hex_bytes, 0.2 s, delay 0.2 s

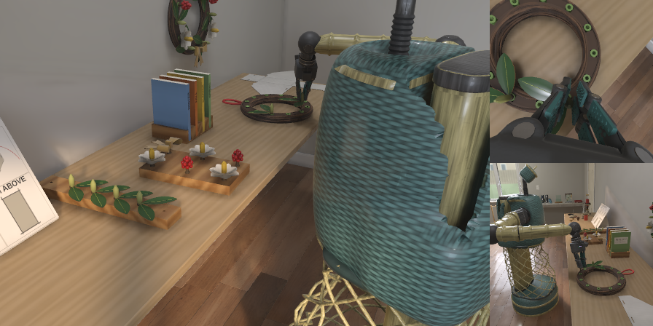R 243 578 1899, -2 94 35, 100 0 5, 14. Base. Camera 684, 1 43 90, 100 -2 0

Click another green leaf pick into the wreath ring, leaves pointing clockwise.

7BC7FB89A800800800FFF800800800
